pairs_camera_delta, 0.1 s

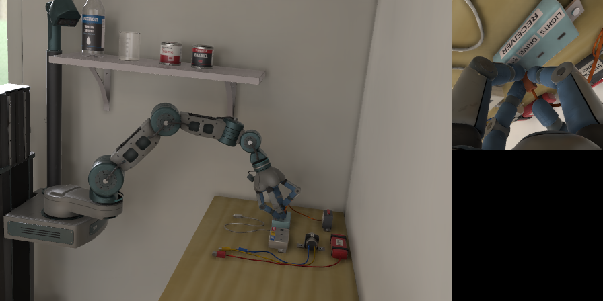R 188 205 1746, 41 91 11, 89 -37 -26, 21, tips 0 -19 157, 13 0 159, 0 21 124, -14 0 159. Base. Camera 678, 9 -96 -25

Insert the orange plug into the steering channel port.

position x=+0 y=+4 z=+1 rotation rx=+0.1 ry=+0.0 rz=+0.0 grip=+1 thumb thumb_x=+0 thumb_y=+0 thumb_z=+0 index index_x=-17 index_y=+0 index_z=-9 middle middle_x=+0 middle_y=+0 middle_z=+0 ring ring_x=+17 ring_y=+0 ring_z=-9 | base forward=+0 left=+0 turn_left=+0.0
